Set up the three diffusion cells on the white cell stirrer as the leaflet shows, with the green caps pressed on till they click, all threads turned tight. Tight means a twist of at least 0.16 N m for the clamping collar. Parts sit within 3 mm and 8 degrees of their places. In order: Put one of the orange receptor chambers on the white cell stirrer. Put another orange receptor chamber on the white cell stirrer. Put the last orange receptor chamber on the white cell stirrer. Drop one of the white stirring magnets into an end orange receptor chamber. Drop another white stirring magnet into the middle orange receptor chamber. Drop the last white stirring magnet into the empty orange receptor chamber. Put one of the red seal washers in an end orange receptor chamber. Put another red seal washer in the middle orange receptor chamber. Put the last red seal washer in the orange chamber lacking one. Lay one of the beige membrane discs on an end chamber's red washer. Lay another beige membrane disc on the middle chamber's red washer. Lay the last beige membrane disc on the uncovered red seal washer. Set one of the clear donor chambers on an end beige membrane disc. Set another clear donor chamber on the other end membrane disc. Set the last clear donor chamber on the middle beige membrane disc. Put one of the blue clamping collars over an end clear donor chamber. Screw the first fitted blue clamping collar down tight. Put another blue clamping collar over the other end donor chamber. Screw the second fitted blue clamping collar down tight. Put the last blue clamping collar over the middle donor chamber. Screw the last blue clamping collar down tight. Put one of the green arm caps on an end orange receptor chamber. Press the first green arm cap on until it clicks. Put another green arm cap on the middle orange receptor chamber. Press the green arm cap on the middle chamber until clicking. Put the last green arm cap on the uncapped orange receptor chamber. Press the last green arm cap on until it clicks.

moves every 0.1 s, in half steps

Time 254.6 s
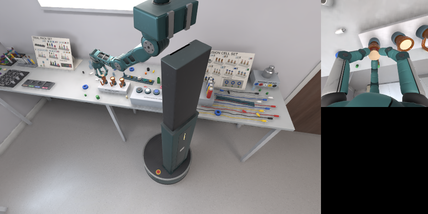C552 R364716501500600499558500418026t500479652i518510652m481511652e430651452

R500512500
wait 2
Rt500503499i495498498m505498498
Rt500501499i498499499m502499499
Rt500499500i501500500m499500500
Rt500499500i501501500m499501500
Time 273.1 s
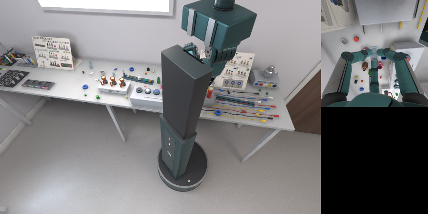C552 R549700483500600499427499431016t500484652i513508653m485509652e550680420

Ri490493494m509493495 B448502463
Ri490493494m509493495 B444502461
Ri490493494m509493495 B440502459
Ri491493494m509493495 B436503456
Ri491493495m509493495 B434503454
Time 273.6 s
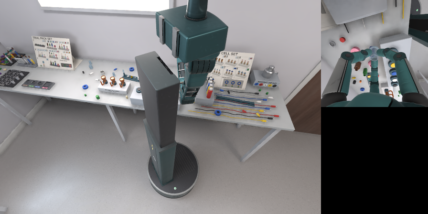C552 R537700465500600499418499443016t500484652i513508652m485509652e529680403

Ri491493495m509493495 B432503452
Ri491493495m509493495 B429503451
Ri490493495m509493495 B427504449
R500500500i490493495m509493495 B424504447
Ri490493495m509493495 B423504447
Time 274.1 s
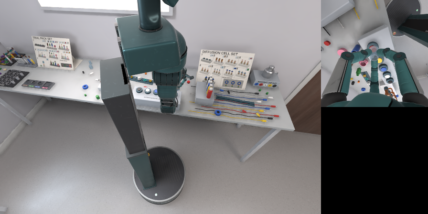C552 R519700445500600499409499459016t500484652i513508653m485509652e501680386

Ri490493494m509493495 B422504448
Ri490493494m509493495 B422504446
Ri490493494m509493495 B421504446
Ri491493495m509493495 B421504446
Rt500509496i491493495m509493495 B422504446
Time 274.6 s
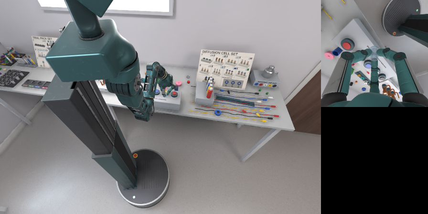C552 R495700428500600499403499478016t500484652i513508652m485509652e466680374

Ri491493495m509493495 B423504446
Ri491493495m509493495 B424504447
Ri491493495m509493495 B424504448
Ri491493495m509493495 B426504449
Ri491493494m509493495 B428504451
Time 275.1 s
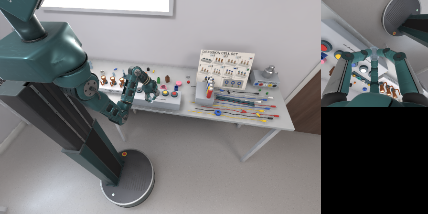C552 R473699418500600499400500495016t500484652i513508652m485509652e431680369

Ri491493494m509493495 B430504452
Ri491493495m509492495 B433504455
Ri491493495m509492495 B436503457
Ri491493495m509492495 B440503460
Ri491492495m509492495 B443503462
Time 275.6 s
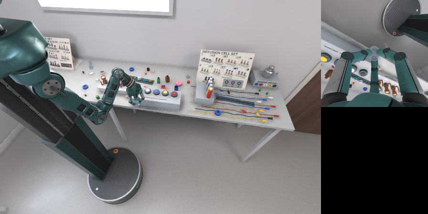C552 R447699411500600499401500513016t500484652i513508652m485509652e400680371

Ri491492495m509492495 B447503463
Ri491492495m509492495 B451502468
Ri491492495m509492495 B455502471
Ri491492495m509492495 B459502475
Ri491492495m509492495 B464501477
